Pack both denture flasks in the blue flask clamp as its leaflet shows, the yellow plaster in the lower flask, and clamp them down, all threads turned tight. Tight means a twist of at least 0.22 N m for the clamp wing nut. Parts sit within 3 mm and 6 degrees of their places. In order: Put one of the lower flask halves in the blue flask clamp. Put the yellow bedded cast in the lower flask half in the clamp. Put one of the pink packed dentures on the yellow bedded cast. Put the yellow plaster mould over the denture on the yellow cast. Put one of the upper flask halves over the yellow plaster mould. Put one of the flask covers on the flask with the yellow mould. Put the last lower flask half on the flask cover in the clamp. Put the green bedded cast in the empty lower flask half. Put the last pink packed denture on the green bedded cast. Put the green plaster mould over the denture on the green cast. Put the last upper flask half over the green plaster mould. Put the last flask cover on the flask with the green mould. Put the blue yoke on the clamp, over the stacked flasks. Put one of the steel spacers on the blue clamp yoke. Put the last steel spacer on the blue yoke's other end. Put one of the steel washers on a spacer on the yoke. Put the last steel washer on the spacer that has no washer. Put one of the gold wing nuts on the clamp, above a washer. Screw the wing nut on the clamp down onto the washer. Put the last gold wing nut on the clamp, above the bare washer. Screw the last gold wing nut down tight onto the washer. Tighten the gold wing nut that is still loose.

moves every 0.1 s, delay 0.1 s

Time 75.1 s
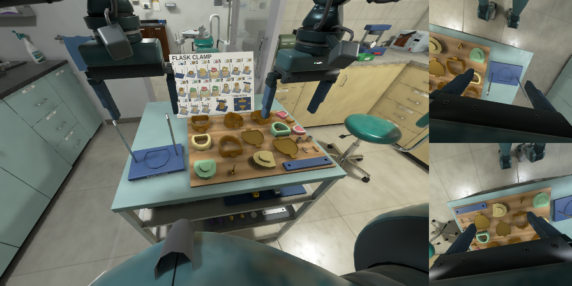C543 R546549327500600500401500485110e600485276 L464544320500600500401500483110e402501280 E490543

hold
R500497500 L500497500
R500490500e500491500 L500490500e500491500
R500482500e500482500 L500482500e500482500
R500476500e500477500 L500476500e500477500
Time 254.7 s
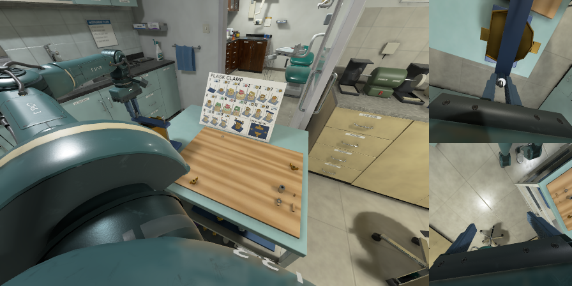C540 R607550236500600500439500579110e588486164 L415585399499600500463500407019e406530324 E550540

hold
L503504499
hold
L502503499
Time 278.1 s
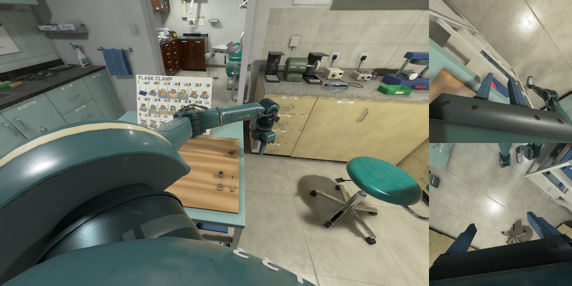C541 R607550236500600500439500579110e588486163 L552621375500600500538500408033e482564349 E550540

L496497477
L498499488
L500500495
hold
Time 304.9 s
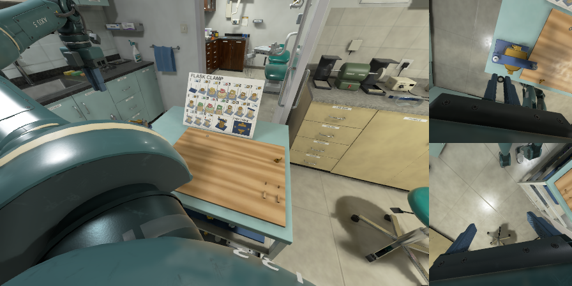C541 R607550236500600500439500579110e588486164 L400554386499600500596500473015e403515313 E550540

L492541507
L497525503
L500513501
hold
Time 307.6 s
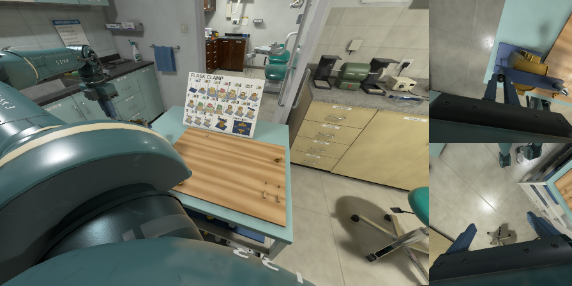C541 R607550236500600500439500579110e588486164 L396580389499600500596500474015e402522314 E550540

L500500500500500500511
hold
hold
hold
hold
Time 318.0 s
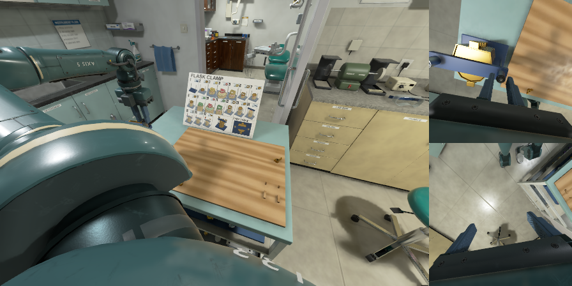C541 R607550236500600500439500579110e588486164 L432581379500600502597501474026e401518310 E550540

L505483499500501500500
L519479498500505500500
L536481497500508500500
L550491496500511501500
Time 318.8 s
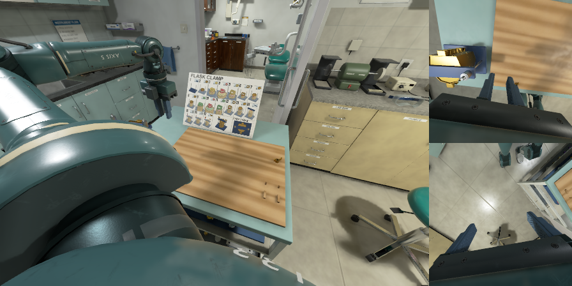C541 R607550236500600500439501579110e588486164 L461576376499600502588501453026e409523325 E550540

L558518495500513500500
L557519495500513500500
L557519495499513500500
L557519495499513500500
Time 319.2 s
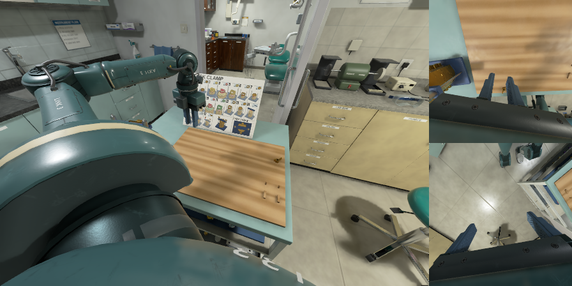C541 R607550236500600500439501579110e588486164 L486584373499600501577501436026e422539340 E550540

L557518495500513500500
L557518495500513499500
L557519495500513499500
L557519495500513500500
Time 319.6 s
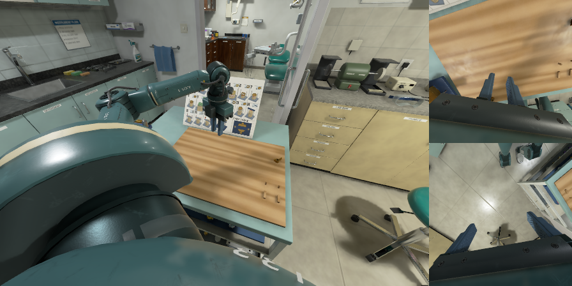C541 R607550236500600500439501579110e588486164 L510591371500600500564500423026e443556349 E550540

L558519495500513500500
L558518495500513500500
L557518495500513499500
L557518495500513499500
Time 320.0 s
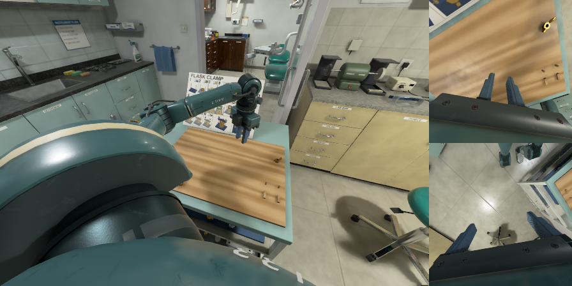C541 R607550236500600500439501579110e588486163 L535599368499600500547500412026e467564351 E550540

L557519495501512499500
L557519495501513499500
L555519496500513500500
L547519497500510500500
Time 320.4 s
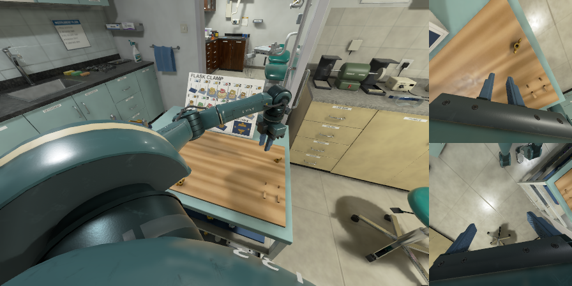C541 R607550236501600500439501579110e588486164 L559607365499600500530500405026e490566347 E550540

L536519497500508499500
L519516499
L506511501
L500506502501500499500
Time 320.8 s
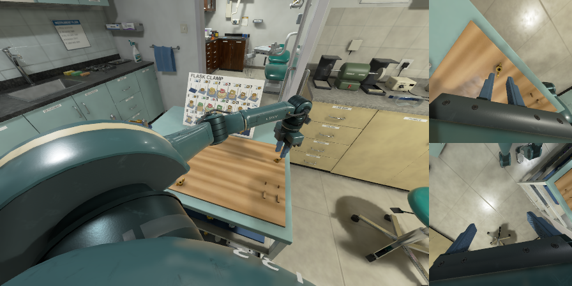C541 R607550236500600500439501579110e588486164 L572613364499600499521500402026e500566343 E550540

hold
hold
hold
hold
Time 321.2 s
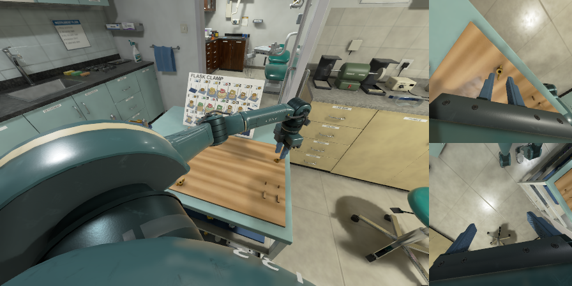C541 R607550236500600500439500579110e588486164 L572615364500600500520500402026e500566343 E550540

L500505501
L500510501
L500514501500499500500
L501515502
L501517502
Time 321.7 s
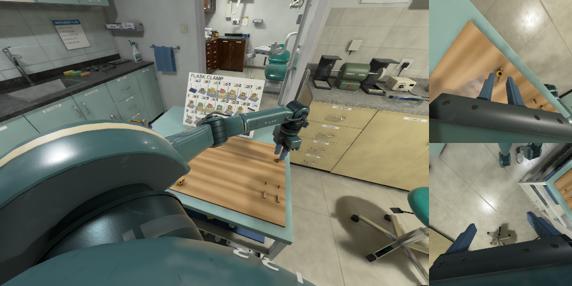C541 R607550236500600500439500579110e588486164 L572619364500600500521500402026e500567342 E550540

L500517500
L499512500
L500506500
hold
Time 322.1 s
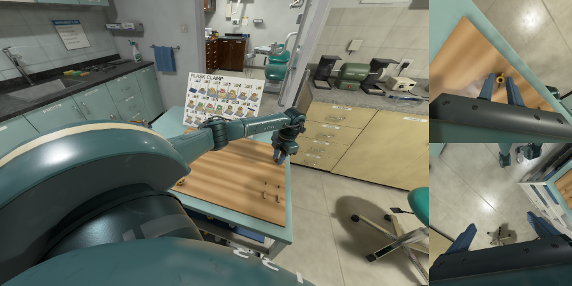C541 R607550236500600500439501579110e588486163 L572625365500600500521500402026e500570341 E550540

L500501500
hold
hold
L500500500500500500482
hold
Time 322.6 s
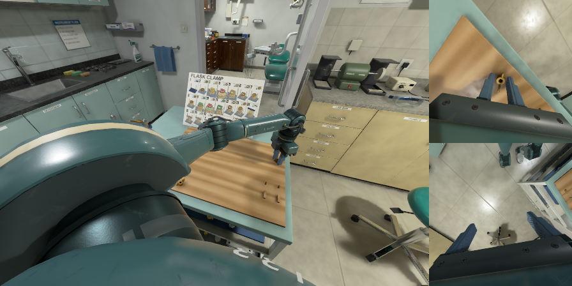C541 R607550236500600500439501579110e588486164 L572626365500600500521500402026e500570341 E550540

hold
hold
hold
hold
L500494500
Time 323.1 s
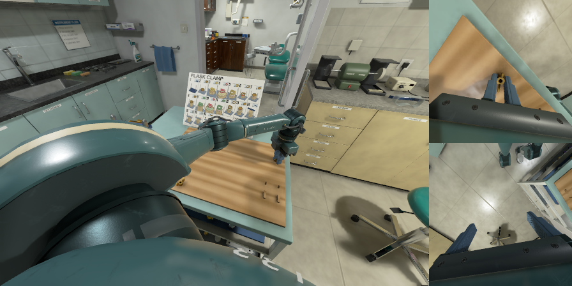C541 R607550236500600500439501579110e588486164 L572626365500600500521500402016e500570341 E550540

L499485500
L493472501500497500500
L483464502499494500500
L466466504499488500500
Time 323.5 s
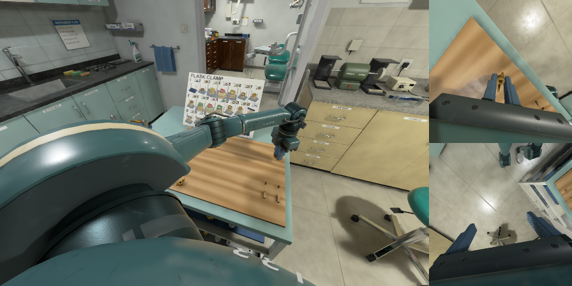C541 R607550236500600500439500579110e588486164 L570617365500600501524500403016e499568343 E550540

L450474506500483501500
L441480507499480501500
L440482507499479501500
L440483507499479501500
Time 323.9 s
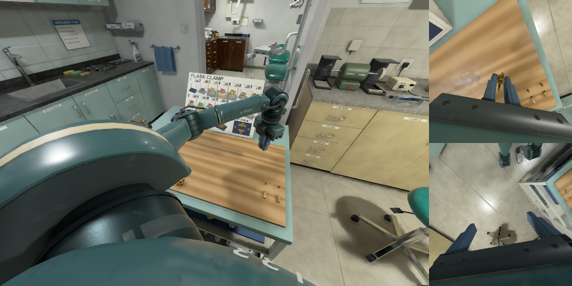C541 R607550236500600500439500579110e588486163 L546605368500600500551500414016e474565350 E550540

L440483507500479501500
L439483507500479500500
L439483506499479500500
L439483507499479501500
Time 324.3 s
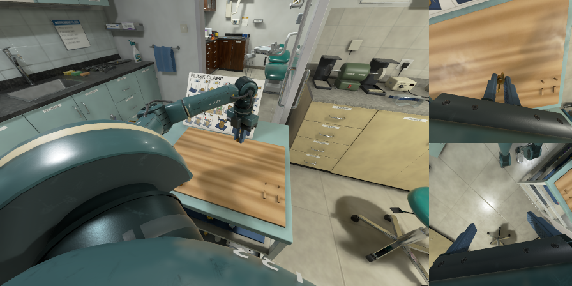C541 R607550236500600500439500579110e588486163 L521598372501600501574500433016e450560350 E550540

L440483507499479501500
L440482507499479501500
L440482507500479500500
L441482507500479500500
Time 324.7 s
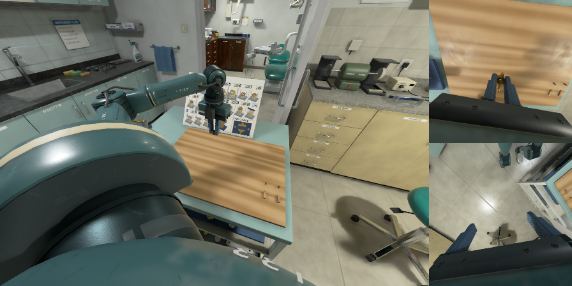C541 R607550236500600500439500579110e588486163 L499592375500600500589500455016e433550346 E550540

L441482507500479500500
L441482507500480500500
L440482507500480500500e474459466
L440482507500479501500e479470468
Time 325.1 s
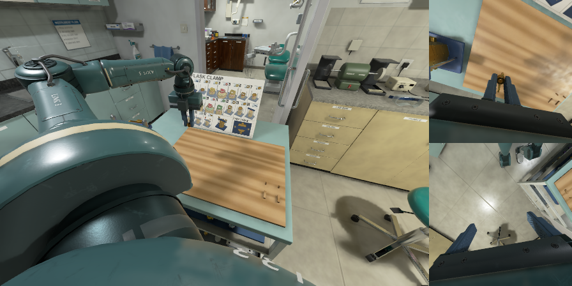C541 R607550236500600500439500579110e588486164 L470583379500600500599500488016e413525330 E550540

L441482507500479501500
L441483507500479500500
L441483507500480500500
L440483507500480500500
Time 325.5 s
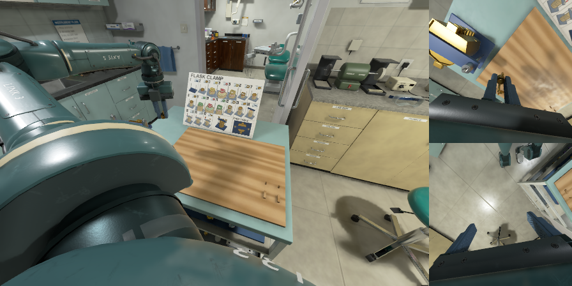C541 R607550236500600500439500579110e588486164 L445576382500600501598500519016e406515318 E550540

L440485507500479501500
L440487507500479501500
L439488508500479501500
L439490508500479500500e498502497
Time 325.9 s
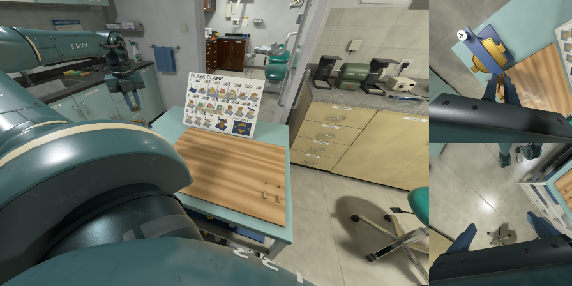C541 R607550236500600500439500579110e588486164 L419570386500600500588500548016e404512312 E550540

L441492507500479501500e499505502
L451499506500483501500
L463505504500487501500
L480508503
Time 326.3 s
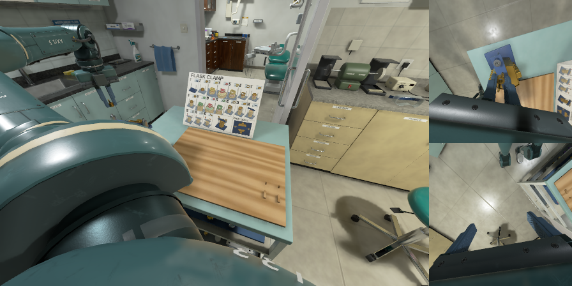C541 R607550236500600500439500579110e588486163 L400568388500600500574500567016e404514313 E550540

L494507502500498501500
hold
L501501500500500500500
hold
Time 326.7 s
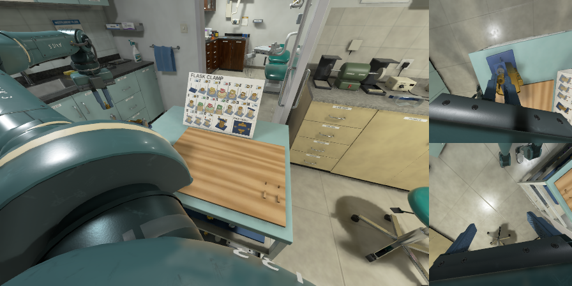C541 R607550236500600500439500579110e588486163 L396571389500600500571500570016e404515314 E550540

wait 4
L500501500
L500504499
L500506499
L500506500
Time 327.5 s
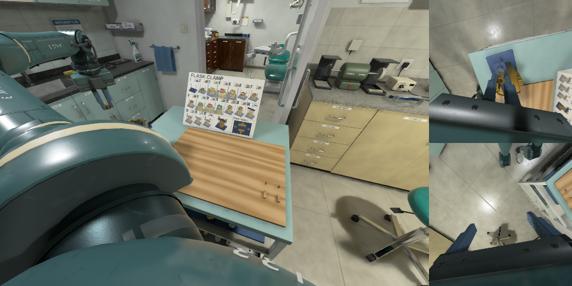C541 R607550236500600500439501579110e588486164 L397571389500600500571500570016e404515314 E550540

L501505500
L501505500
L500506500
L500506500
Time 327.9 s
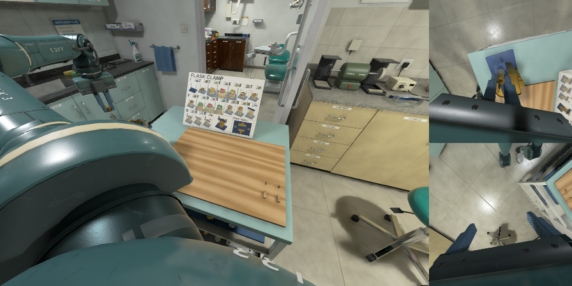C541 R607550236500600500439501579110e588486164 L397574389500600500571500570016e404516314 E550540

L500506500
L500506500
L500506500
L500505500
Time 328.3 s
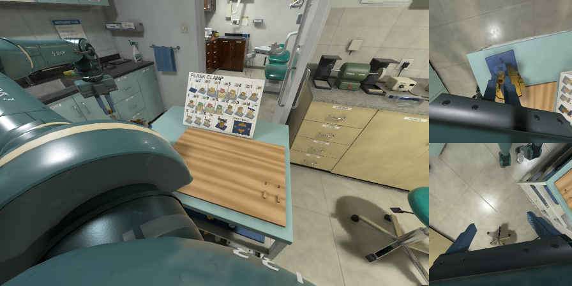C541 R607550236500600500439500579110e588486164 L397577389500600500571500570016e403516314 E550540

L500505500
L500504500
hold
hold
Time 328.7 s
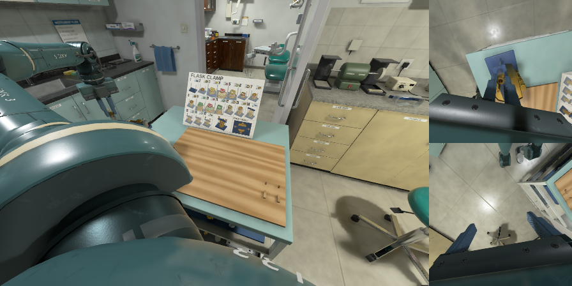C541 R607550236500600500439500579110e588486164 L397578389500600500571500570016e403517314 E550540

L500501500500523500500
L500501500500546500500
L500501500500556500500
L499501500500556500500e496510499
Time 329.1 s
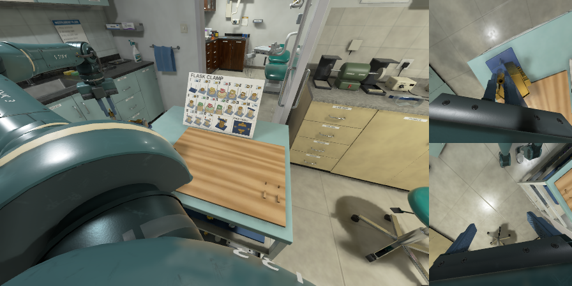C541 R607550236500600500439500579110e588486164 L397578389500600500594500535016e403518314 E550540

L500501500500557500500
L500501500500557501500
L500501500500557501500
L500501500500556500500
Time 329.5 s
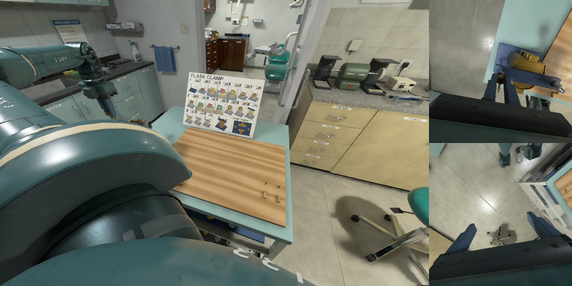C541 R607550236500600500439501579110e588486164 L397579389500600500593500464016e402521314 E550540

L500501500500556500500
L500501500500557501500e498507501
L500501500500557501500
L500501500500557501500
